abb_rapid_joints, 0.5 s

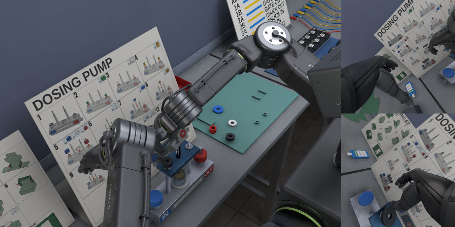R joints 113 7 -104 97 78 -62 71, 487 115 178, -4 -2 -100, 90 43 -4, 40, tips 8 15 104, 20 67 106, 6 67 105, -8 34 55, -18 33 50. L joints 161 69 -133 124 94 -74 51, 439 280 301, 0 0 -100, -100 0 0, 81, tips 13 10 103, 18 -89 104, 3 -90 105, -11 -90 102, -24 -88 86. Torso joints 693. Base. Camera -7 587 934, 50 -56 -66, -76 -65 -2
T_ROB_R: MoveAbsJ [112.6,7.1,-103.7,97.3,77.8,-62.4,71.3], vmax, fine, tool0;
T_ROB_R: g_MoveTo 40.1;
T_ROB_R: Set_thumb [8.1,14.6,103.9];
T_ROB_R: Set_index [19.6,67.4,105.6];
T_ROB_R: Set_middle [5.7,67.1,105.5];
T_ROB_R: Set_ring [-8.5,34.0,55.2];
T_ROB_R: Set_little [-17.6,32.6,49.8];
T_ROB_L: MoveAbsJ [161.2,68.8,-133.3,124.4,93.7,-74.4,50.6], vmax, fine, tool0;
T_ROB_L: g_MoveTo 80.6;
T_ROB_L: Set_thumb [12.6,10.4,103.3];
T_ROB_L: Set_index [17.7,-89.1,104.2];
T_ROB_L: Set_middle [3.4,-89.6,105.2];
T_ROB_L: Set_ring [-10.5,-90.1,102.1];
T_ROB_L: Set_little [-23.7,-87.9,85.7];
Set_torso [692.5];
Set_base [0.0,0.0,0.0];

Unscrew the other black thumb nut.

T_ROB_R: MoveAbsJ [114.2,12.2,-103.5,108.5,74.1,-63.9,78.3], vmax, fine, tool0;
T_ROB_R: g_MoveTo 44.3;
T_ROB_R: Set_thumb [13.5,10.0,104.6];
T_ROB_R: Set_index [19.6,67.6,105.6];
T_ROB_R: Set_ring [-8.5,33.6,54.7];
T_ROB_R: Set_little [-17.4,32.5,49.7];
T_ROB_L: MoveAbsJ [161.0,68.5,-133.4,124.3,93.7,-74.2,50.6], vmax, fine, tool0;
Set_base [0.0,0.1,0.0];
